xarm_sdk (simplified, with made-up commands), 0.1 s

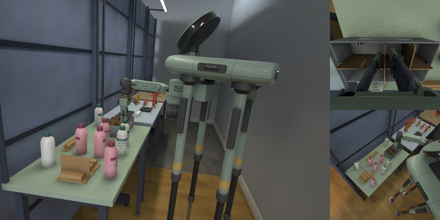R 622 -3 94, 0 0 -100, -45 89 0, 19. Base. Camera -289 957 517, 51 -83 -25, -84 -54 9
arm.set_servo_cartesian([621.8, -3.0, 93.7, 179.9, 0.0, -153.0])
arm.set_gripper_position(135)
base.move(0.0, 0.0, 0.0)

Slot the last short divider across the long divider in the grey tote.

arm.set_servo_cartesian([621.6, -2.0, 115.5, 179.9, -0.1, -152.9])
base.move(-0.1, 0.0, 0.0)
